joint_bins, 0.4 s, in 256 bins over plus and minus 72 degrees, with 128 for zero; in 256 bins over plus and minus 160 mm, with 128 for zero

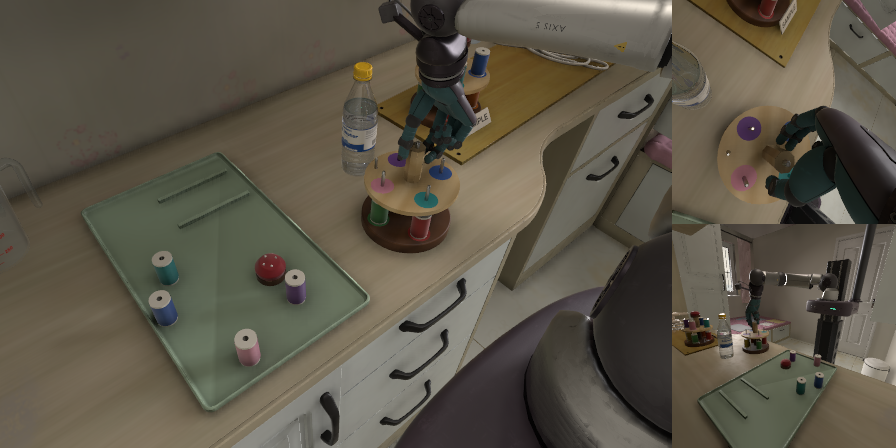R joints 77 85 86 99 84 -90 -66, 475 -227 151, 1 43 -90, -4 -90 -43, 40, tips 15 19 124, 24 75 125, 7 74 125, -10 40 66, -21 39 59. Torso joints 754. Base. Camera 80 247 613, 54 -43 -72, -61 -79 2

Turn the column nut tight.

131 131 130 126 131 143 38 89 129 133 128 128 124 128 128 123 128 128 128 128 128 128 128 128 128 128 128
